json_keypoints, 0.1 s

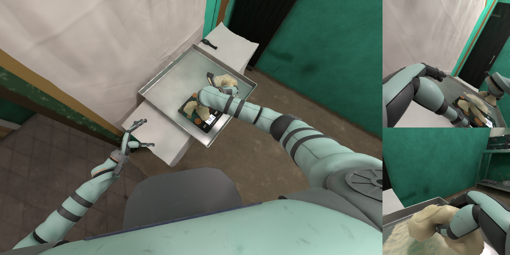R 566 -291 645, 65 -30 -69, -30 -95 13, 15, tips 12 26 104, 18 53 105, 4 54 105. L 376 104 692, 23 -96 -18, -96 -19 -20, 81, tips 13 10 103, 18 -89 104, 3 -89 105. Camera 199 -12 1211, 32 -10 -94, -16 -99 5
{"right": {"points": [487.1, -254.6, 728.0, 570.8, -274.4, 642.5, 560.5, -307.2, 647.1], "thumb": [11.5, 25.9, 103.6], "index": [17.7, 52.6, 104.7], "middle": [3.7, 53.8, 105.3]}, "left": {"points": [348.6, 218.3, 713.6, 327.7, 94.0, 681.4, 424.3, 113.2, 701.7], "thumb": [12.7, 10.3, 103.3], "index": [17.8, -89.0, 104.3], "middle": [3.4, -89.5, 105.3]}}

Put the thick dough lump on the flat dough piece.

{"right": {"points": [482.6, -251.4, 730.2, 565.3, -273.9, 645.7, 560.4, -293.1, 648.3], "thumb": [13.8, 38.2, 100.1], "index": [17.3, 44.6, 102.2], "middle": [3.8, 48.4, 103.5]}, "left": {"points": [348.5, 218.4, 713.5, 327.5, 94.1, 681.3, 424.2, 113.2, 701.7]}}
